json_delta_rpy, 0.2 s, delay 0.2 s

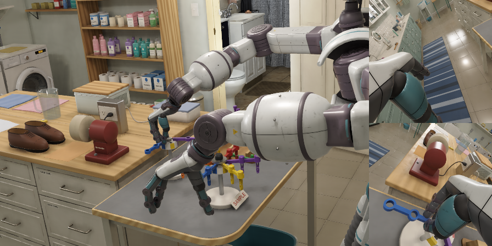R 805 -156 179, 0 3 -100, 93 -36 -1, 4, tips 21 42 153, 32 65 155, 6 69 155. L 423 600 335, 0 0 -100, -100 0 0, 119, tips 21 14 152, 30 -130 154, 6 -130 154. Base. Camera 2 1582 952, 35 -87 -35, -94 -33 -9

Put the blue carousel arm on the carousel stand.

{"right": {"position": {"x": -0.4, "y": -0.2, "z": -0.9}, "grip": 0.00, "thumb": {"thumb_x": 1.2, "thumb_y": 0.5, "thumb_z": 0.0}, "index": {"index_x": 0.1, "index_y": 1.3, "index_z": 1.2}}}
